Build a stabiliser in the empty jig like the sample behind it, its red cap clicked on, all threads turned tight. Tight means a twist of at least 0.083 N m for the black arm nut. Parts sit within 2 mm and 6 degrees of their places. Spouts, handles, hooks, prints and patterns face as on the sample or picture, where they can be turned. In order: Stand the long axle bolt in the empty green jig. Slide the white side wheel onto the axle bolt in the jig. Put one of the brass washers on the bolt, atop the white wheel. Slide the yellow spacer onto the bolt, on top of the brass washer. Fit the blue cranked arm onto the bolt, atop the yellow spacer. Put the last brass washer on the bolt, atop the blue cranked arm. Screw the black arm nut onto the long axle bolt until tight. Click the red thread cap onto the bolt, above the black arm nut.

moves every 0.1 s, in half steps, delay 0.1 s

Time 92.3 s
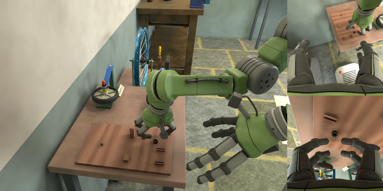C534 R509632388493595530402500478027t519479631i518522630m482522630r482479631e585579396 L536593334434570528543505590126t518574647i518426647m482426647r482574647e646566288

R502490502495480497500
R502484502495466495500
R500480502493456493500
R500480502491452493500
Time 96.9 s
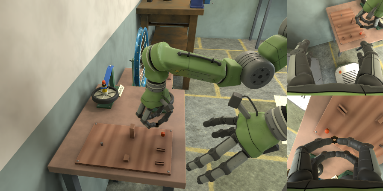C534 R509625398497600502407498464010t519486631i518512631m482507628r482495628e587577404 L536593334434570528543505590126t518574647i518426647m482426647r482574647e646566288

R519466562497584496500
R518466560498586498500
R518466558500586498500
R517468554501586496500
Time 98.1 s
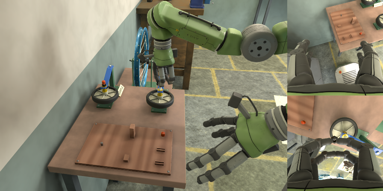C534 R520606432507600499490501600010t519486631i518512631m482507628r482495628e588558413 L536593334434570528543505590126t518574647i518426647m482426647r482574647e646566288

R507494525502538498500
R506510515502520498500
R505518509e500516502
R503518504
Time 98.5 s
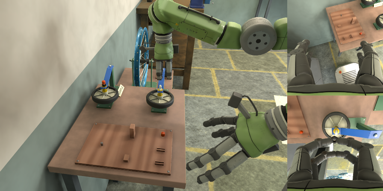C534 R521606437508600498515500599010t519486631i518512631m482507628r482495628e588557414 L536593334434570528543505590126t518574647i518426647m482426647r482574647e646567288

R500508502
hold
hold
hold
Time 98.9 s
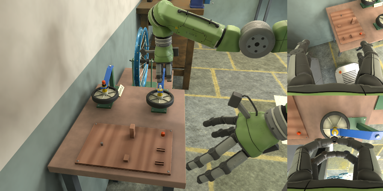C534 R521608437508600499514500599010t519486631i518512631m482507628r482495628e588558414 L536593334434570528543505590126t518574647i518426647m482426647r482574647e646567288

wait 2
R502514500500500502500
R504528499
R504530499
R502522502
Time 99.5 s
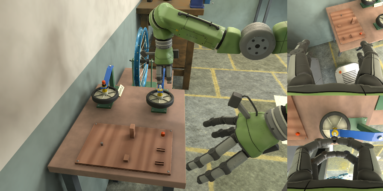C534 R521612437508600499514500599010t519486631i518512631m482507628r482495628e589561414 L536593334434570528543505590126t518574647i518426647m482426647r482574647e646567288

R502518500
R500516500
R502520500
R502522500
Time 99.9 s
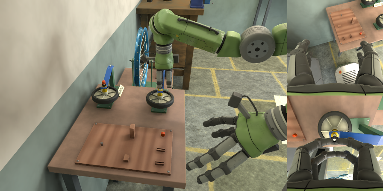C534 R521616437508600499514500599010t519486631i518512631m482507628r482495628e589563414 L536593334434570528543505590126t518574647i518426647m482426647r482574647e646567288

R502514500
R502506500
hold
hold
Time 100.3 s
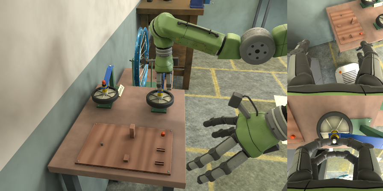C534 R521618437507600499514500599010t519486630i518512630m482507628r482495628e589564414 L536593334434570528543505590126t518574647i518426647m482426647r482574647e646567288

R499506494500534498500
R498506488500568498500
R496506486498592498500e502488500
R494506487498600500500e502494500
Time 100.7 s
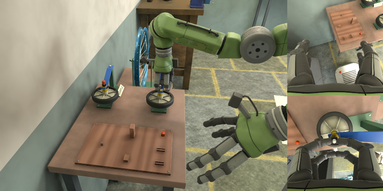C534 R521618436506600497544500590010t519486630i518512630m482507628r482495628e589562414 L536593334434570528543505590126t518574647i518426647m482426647r482574647e646567288

R494506489500586500500e502482500 Le500498500
R495506493500564498500
R495508497498538498500
R500508500498516500500
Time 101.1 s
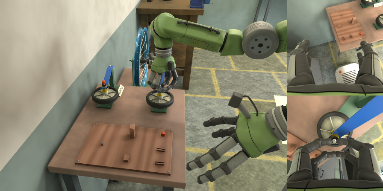C534 R519618434503600494585500553010t519486630i518512630m482507628r482495628e590555414 L536593334434570528543505590126t518574647i518426647m482426647r482574647e646567288

hold
hold
R502506500
hold
Rt500507497
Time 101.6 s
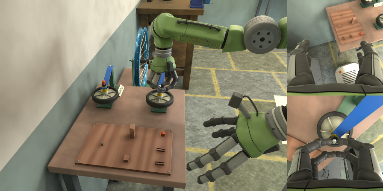C534 R519618434502600493586501550010t519486630i518512630m482507628r482495628e590555414 L536593334434570528543505590126t518574647i518426647m482426647r482574647e646567288

hold
hold
R504506501500478498500
R506508503500454498500e496514501
R509508507498436498500e496526503 Le500496498
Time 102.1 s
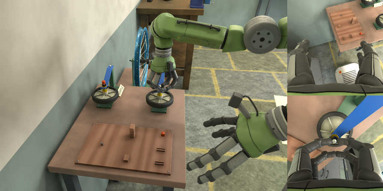C534 R519618434503600494581501559010t519486630i518512630m482507628r482495628e590555414 L536593334434570528543505590126t518574647i518426647m482426647r482574647e646567288

R509508507498428498500t500505498i500490494m500495497r500505497e496524503
R507508507498434498500t500502499i500496498m500498499r500502499e496514503
R507508507500444498500t500499500i500500501m500501500r500499500e498514500 Le500504500
R507504507499442496500t500499500i500501501
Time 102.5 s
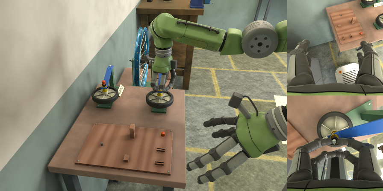C534 R520618436506600496546501589011t519485630i518512629m482507628r482495628e590559414 L536593334434570528543505590126t518574647i518426647m482426647r482574647e646567288

R507500507499432496500t500498500i500502501m500502500r500498500
R504496512500410498500t500498501i500503501m500503500r500497500
R500490516500392500500t500494500i500506500m500508500r500492500
R496488517500384500500t500492501i500509500m500510501r500488501
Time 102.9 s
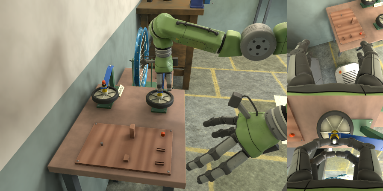C534 R521618438508600500491501600016t519483630i518515630m482510628r482492628e589562414 L536593335434570528543505590126t518574647i518426647m482426647r482574647e646567288

R494490515500382500500t500496500i500506500m500509502r500489502
R490494514500380500500t500501500i500503501
R487496512500382500500
R487500508500382500500t500502500i500499500
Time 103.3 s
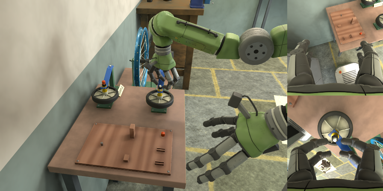C534 R519616442505600506419501558027t519478631i518521631m482519630r482481630e588566414 L536593334434570528543505590126t518574647i518426647m482426647r482574647e646567288

R484500504498382500500
R484500498498382500500m500501500
R483498496500382500500
R485500492500382500500
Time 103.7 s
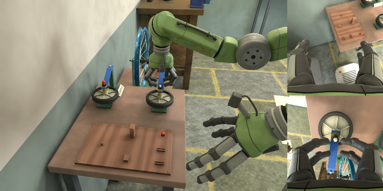C534 R516616442499600507403501477025t519480631i518521630m482520630r482480630e588570414 L536593335434570528543505590126t518574647i518426647m482426647r482574647e646567288

R486500490498382500500
R490500487498382502500
R492500485498382502500
R496502482500382500500
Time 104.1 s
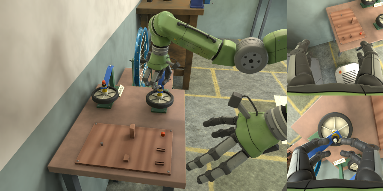C534 R513616440494600503454500411025t519480631i518521630m482520630r482480630e587573415 L536593334434570528543505590126t518574647i518426647m482426647r482574647e646567288

R500506482500382500500
R504508483498382500500
R506506485498382502500
R510508485498382502500
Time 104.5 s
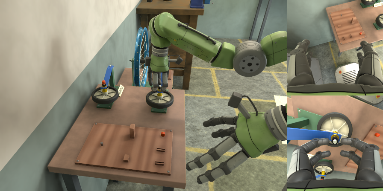C534 R513618436494600496537499407025t519480631i518521630m482521630r482480630e587576415 L536593334434570528543505590126t518574647i518426647m482426647r482574647e646567288

R514508486500382500500
R517506490500382500500
R517504494500384500500
R516502498498402500500
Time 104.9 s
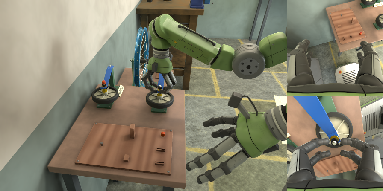C534 R515619433498600492594499467025t519480631i518521630m482521630r482480630e587578415 L536593334434570528543505590126t518574647i518426647m482426647r482574647e646567288

R512502498498424500500
R508502499500456500500
R504500499
hold
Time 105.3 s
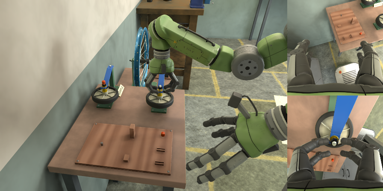C534 R517620433502600492599499514025t519480631i518521630m482521630r482480630e586578415 L536593335434570528543505590126t518574647i518426647m482426647r482574647e646567288

hold
R502496500500492502500t500503500i500497500m500498500r500502500
R504494499500482502500t500505500i500495500m500495500r500504500
R504494499500478502500r500504500
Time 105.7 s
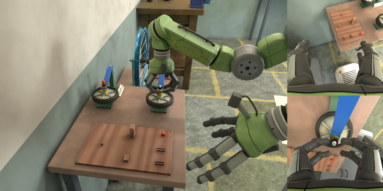C534 R518619433502600492598500518022t519481631i518519630m482520630r482481630e587578415 L536593334434570528543505590126t518574647i518426647m482426647r482574647e646567288

R504494499500482500500t500504500i500495500m500495500r500504500
R502496500500490500500i500495500m500495500r500504500
R500498500500502500500t500503500i500495500m500495500r500504500
R496500501500534500500t500498499i500501500m500495500r500504500
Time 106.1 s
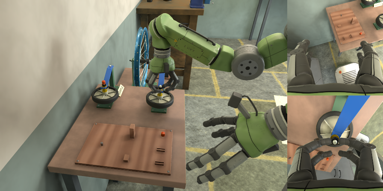C534 R518619433502600492596500528013t519485631i518514631m482514630r482486630e586578415 L536593334434570528543505590126t518574647i518426647m482426647r482574647e646567288

R492500499500568500500t500500498i500498498m500499499r500501499
R488500500500596500500t500503497i500493496m500496497r500504497
R484500502500612500500t500507497i500489495m500492495r500508495
R485500508500618500500t500507497i500489495m500492495r500508495
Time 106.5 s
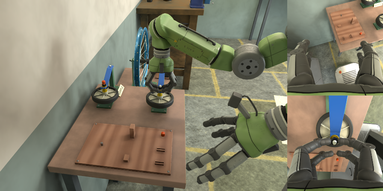C534 R515619433498600492597500475012t519485630i518513630m482510629r482489628e587577415 L536593335434570528543505590126t518574647i518426647m482426647r482574647e646567288

R487500510500618500500t500508497i500489495m500493497r500507497
R490500514500618500500t500508496i500488494
R492500515500618500500
R496500517500620500500m500495498r500505498
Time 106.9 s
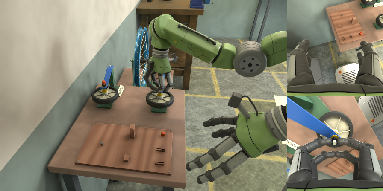C534 R512619436493600496544499410011t519486630i518513630m482506627r482493627e588574415 L536593334434570528543505590126t518574647i518426647m482426647r482574647e646567288

R500500518500616500500t500506497i500491495m500496498r500504498
R502500516502600500500t500502499i500497498m500499499r500501499
R504500512502578500500t500499500i500501500m500501500r500499500
R503500506500544500500t500498500
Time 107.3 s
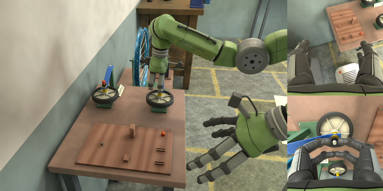C534 R512619439493600502469500405012t519486630i518513630m482506627r482493627e588572414 L536593334434570528543505590126t518574647i518426647m482426647r482574647e646567288

Rt500498500i500501500m500502500r500498500
Rt500497500i500502500m500503500r500497500
Rt500494500i500506500m500508501r500492501
Ri500508500m500511502r500490502
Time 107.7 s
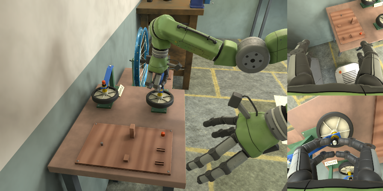C534 R512619440493600503457500410017t519483630i518515630m482509628r482490627e588572414 L536593334434570528543505590126t518574647i518426647m482426647r482574647e646567288

Rt500498500i500505500m500510502r500491502
Ri500502500m500507502r500494502
R502500498500490502500
R499500494500460502500
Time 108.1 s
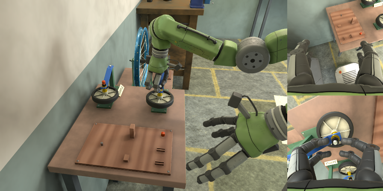C534 R512619440493600503458500409026t519479630i518521630m482519630r482481630e589572414 L536593335434570528543505590126t518574647i518426647m482426647r482574647e646567288

R498500488500430500500
R500500486502404500500
R502500484500390500500t499499501
R506500483500386500500
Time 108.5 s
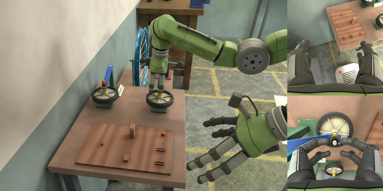C534 R512619437492600499512500401025t519480630i518521630m482520630r482480630e588573414 L536593334434570528543505590126t518574647i518426647m482426647r482574647e646567288

R508498485500386500500
R512498486500386500500
R514498488500386500500t500505500i500497501m500496501r500503501
R517500492500386500500i500495500m500495500r500504500
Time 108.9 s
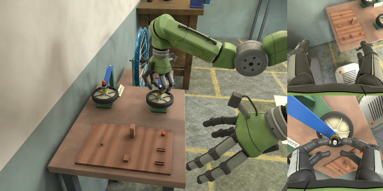C534 R514619434495600494581500442026t518479631i518521630m482520630r482480630e588575414 L536593335434570528543505590126t518574647i518426647m482426647r482574647e646567288

R516500496500392500500t500505500m500495500r500505500
R514498498500408500500t500503500i500495500m500495500r500505500
R512498500500432500500t500503500i500495500m500495500r500505500
R506500499500464500500t500503500i500495500m500495500r500505500
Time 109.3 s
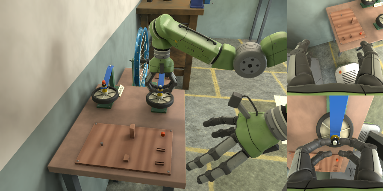C534 R517619433500600492599500510015t518485631i518516631m482514631r482485630e587576415 L536593335434570528543505590126t518574647i518426647m482426647r482574647e646567288

R502500500500498500500t500498500i500498500
R496500499500538500500t500501498i500497498m500497498r500503498
R492500499500572500500t500504496i500493495m500494495r500506496
R486500502500598500500t500508495i500489494m500491494r500509494
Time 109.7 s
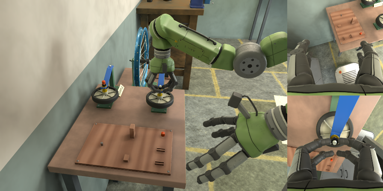C534 R517619433500600493600500502013t518484631i518514630m482510630r482490630e588576414 L536593334434570528543505590126t518574647i518426647m482426647r482574647e646567288

R485498506500610500500i500490495r500507496
R485496508500612502500t501508497i500489495m500494497r500506497
R489496510500614502500m500494498
R492498513500614500500r500506498
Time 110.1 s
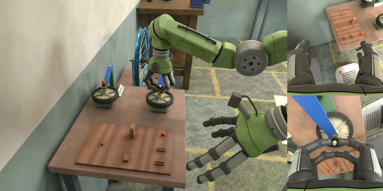C534 R513619435494600495572500430011t518486630i518513630m482506627r482493627e588573414 L536593335434570528543505590126t518574647i518426647m482426647r482574647e646567288

R494498515500614500500i500488494
R498498516500614500500
R500498516500608502500t500505498i500492497m500496498r500504498
R502498514500592502500t500501499i500498499m500499499r500501499
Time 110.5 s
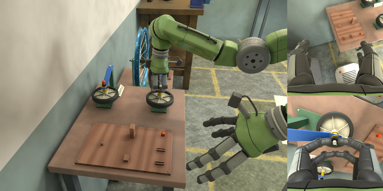C534 R512619438492600500497500400010t519486630i518513630m482506628r482494628e589571414 L536593334434570528543505590126t518574647i518426647m482426647r482574647e646567288

R505498509500568500500t500499500i500501500m500501500r500499500
R505500505500536500500t500499500i500501500r500498500
R502500502500512500500t500498500i500502500m500502500r500498500
Rt500498499i500502499m500503499r500497499
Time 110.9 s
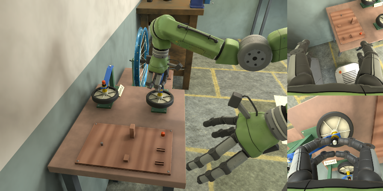C534 R512619440492600504458500409014t519485631i518515631m482507628r482492628e589570414 L536593334434570528543505590126t518574647i518426647m482426647r482574647e646567288

Rt500493500i500507499m500510500r500491500
Rt500495500i500507500m500511502r500490502
Rt499497500i500505500m500510502r500491502
Ri500501500m500506502
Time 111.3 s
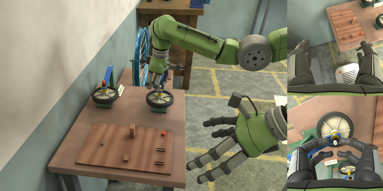C534 R512619440493600504458500409026t519479631i518521630m482516629r482484629e589570414 L536593335434570528543505590126t518574647i518426647m482426647r482574647e646567288

R500498498500496500500i500499500r500497501
R499498494500470500500
R499500490500440500500
R500500488500412500500
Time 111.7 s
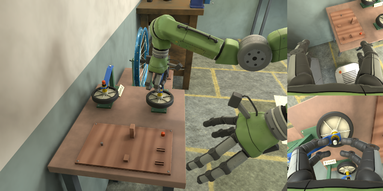C534 R512619439492600502471500404025t518479630i518521630m482520630r482480630e589570414 L536593334434570528543505590126t518574647i518426647m482426647r482574647e646567288

R500498486500396500500
R504500483500390500500
R508500483500388500500
R510498486500388500500
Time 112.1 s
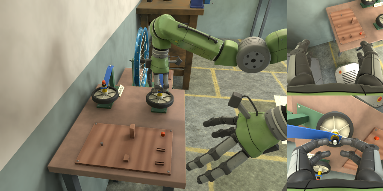C534 R513619436493600497544500410025t518479630i518520630m482520630r482480630e589572414 L536593335434570528543505590126t518574647i518426647m482426647r482574647e646567288

R513498488500388500500t500503500i500498500m500498500r500502500
R515498492500388500500t500506500i500495500m500496500r500505500
R517500494500388500500
R516498498500404500500i500495500m500496500r500505500
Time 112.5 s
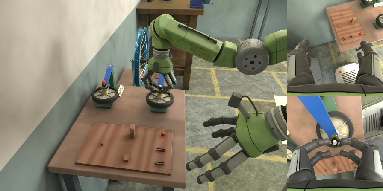C534 R515619434497600493596500471019t518483630i518518630m482518630r482482630e588574414 L536593334434570528543505590126t518574647i518426647m482426647r482574647e646567288

R512500498500424500500t500503500i500495500m500496500r500505500
R508500499500456500500t500497500i500495500m500496500r500505500
R504500499500486500500i500501500m500496500
R498500500500528500500t500500499i500499499m500499499r500501499
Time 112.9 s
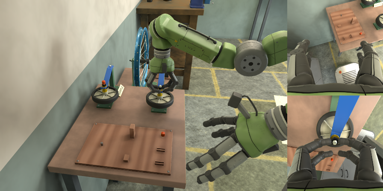C534 R517619433501600492599500517014t518484631i518513631m482513630r482488630e588574414 L536593335434570528543505590126t518574647i518426647m482426647r482574647e646567288

R492498499500562500500t500505498i500495497m500496498r500504497e500498500
R488498502500590500500t500509497i500489495m500492496r500508495e500498500
R484498504500604500500t500508496i500488494m500491495r500509495
R485498506500610500500t500508496i500488494m500492496
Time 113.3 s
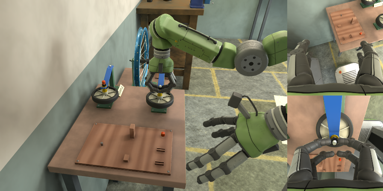C534 R515619434497600493595500469012t518485630i518513630m482508628r482493627e588574414 L536593335434570528543505590126t518574647i518426647m482426647r482574647e646567288

R487498510500612500500t500508496i500487494r500505498
R490498514500614500500m500495498
R494500515500614500500
R498500516500612500500
